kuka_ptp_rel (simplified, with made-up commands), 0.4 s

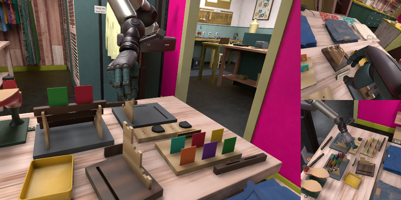R joints 69 64 48 95 45 -32 -57, 585 -347 165, 32 2 -95, 59 -79 18, 31, tips 15 24 124, 24 70 125, 7 69 125, -10 41 66, -21 39 60. Torso joints 810. Base. Camera 1051 -581 355, -78 51 -36, 52 85 6

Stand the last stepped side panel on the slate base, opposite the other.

PTP_REL {A1 -12.24, A2 4.89, A3 0.00, A4 -20.04, A5 25.98, A6 -17.70, A7 -7.29}
